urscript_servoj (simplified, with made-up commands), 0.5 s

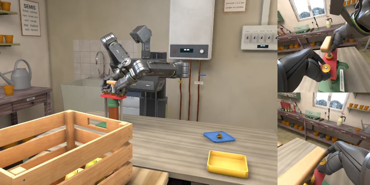R joints 135 -7 -132 89 101 -80 168, 559 -18 1039, 49 6 -87, 16 -99 2, 13, tips 13 21 104, 13 56 106, 5 37 62, -9 34 56, -18 33 50. L joints 99 32 -93 63 138 -73 -24, 573 90 1039, -42 -26 -87, -49 87 -2, 13, tips 13 -21 105, 13 -57 106, 5 -36 62, -9 -34 56, -18 -33 50. Torso joints 661. Base. Camera 1690 732 1302, -88 -42 -20, -43 90 1
right: servoj([2.3506, -0.1157, -2.3085, 1.5548, 1.7705, -1.4046, 2.9322])
right: rq_move(213)
right: set_thumb([0.013, 0.021, 0.104])
right: set_index([0.013, 0.056, 0.106])
right: set_middle([0.005, 0.037, 0.062])
right: set_ring([-0.009, 0.034, 0.056])
right: set_little([-0.018, 0.033, 0.050])
left: servoj([1.7220, 0.5637, -1.6264, 1.1077, 2.4142, -1.2752, -0.4224])
left: rq_move(214)
left: set_thumb([0.013, -0.021, 0.105])
left: set_index([0.013, -0.057, 0.106])
left: set_middle([0.005, -0.036, 0.062])
left: set_ring([-0.009, -0.034, 0.056])
left: set_little([-0.018, -0.033, 0.050])
set_torso([0.661])
set_base([0.000, 0.000, 0.0000])

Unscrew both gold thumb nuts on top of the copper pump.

right: servoj([2.3556, 0.0802, -2.2516, 1.7770, 1.4887, -1.2348, 2.7839])
right: rq_move(255)
right: set_thumb([0.014, 0.034, 0.100])
right: set_index([0.015, 0.042, 0.101])
right: set_middle([0.005, 0.037, 0.059])
right: set_ring([-0.009, 0.034, 0.053])
right: set_little([-0.017, 0.033, 0.048])
left: servoj([1.8126, 0.7306, -1.7373, 1.4445, 2.2532, -0.9107, 0.0253])
left: rq_move(255)
left: set_thumb([0.014, -0.036, 0.101])
left: set_index([0.015, -0.043, 0.101])
left: set_middle([0.005, -0.036, 0.059])
left: set_ring([-0.009, -0.034, 0.053])
left: set_little([-0.017, -0.033, 0.048])
